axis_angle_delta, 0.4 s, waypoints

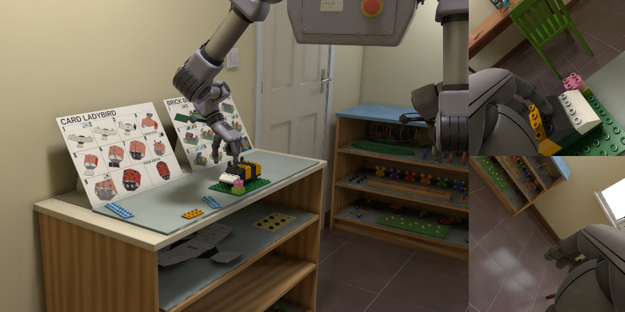R 377 -259 971, 3 -32 -95, 96 -24 11, 96, tips 15 -12 123, 26 105 124, 5 106 125, -16 106 122, -40 102 103. L 297 429 892, -1 -2 -100, 28 96 -3, 48, tips 15 -3 124, 24 -89 126, 5 -44 74, -11 -40 66, -27 -38 59. Base. Camera -1306 -174 1361, 91 33 -25, 34 -94 1

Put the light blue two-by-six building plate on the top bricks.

right position: 0.0 0.0 0.0; thumb: 0.0 0.0 0.0
left position: 0.0 0.0 0.5; rotation: 0.91 -0.40 0.08 1.5; gripper: 4.8; thumb: 0.0 0.0 0.0; index: 0.0 -0.1 0.0; middle: 0.0 0.0 -0.1; ring: 0.0 0.1 0.0; little: 0.0 0.0 -0.1
base: 0.0 0.0 0.0
